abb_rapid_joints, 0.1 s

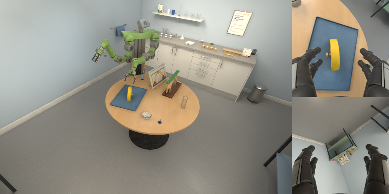R joints 70 11 81 61 127 139 66, 267 -713 479, 24 -66 -71, 94 -3 34, 126, tips 18 -74 147, 18 74 147, -18 74 147, -18 -74 147. L joints -51 39 51 16 30 -92 138, 510 -356 254, 26 -40 -88, -54 -82 21, 100, tips 18 58 147, 18 -58 147, -18 -58 147, -18 58 147. Torso joints 690. Base. Camera 2125 -958 1332, -70 37 -61, 43 90 6
T_ROB_R: MoveAbsJ [70.2,10.9,81.1,61.4,127.1,139.0,66.0], vmax, fine, tool0;
T_ROB_R: g_MoveTo 126.1;
T_ROB_R: Set_thumb [18.4,-73.9,146.7];
T_ROB_R: Set_index [18.4,73.7,146.7];
T_ROB_R: Set_middle [-18.4,73.7,146.7];
T_ROB_R: Set_ring [-18.4,-73.7,146.7];
T_ROB_L: MoveAbsJ [-51.2,39.0,50.5,15.8,29.9,-91.8,138.1], vmax, fine, tool0;
T_ROB_L: g_MoveTo 99.9;
T_ROB_L: Set_thumb [18.4,58.0,146.9];
T_ROB_L: Set_index [18.4,-57.9,146.6];
T_ROB_L: Set_middle [-18.4,-57.8,147.0];
T_ROB_L: Set_ring [-18.4,57.8,147.1];
Set_torso [689.9];
Set_base [0.0,0.0,0.0];

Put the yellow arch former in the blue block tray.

Stop;
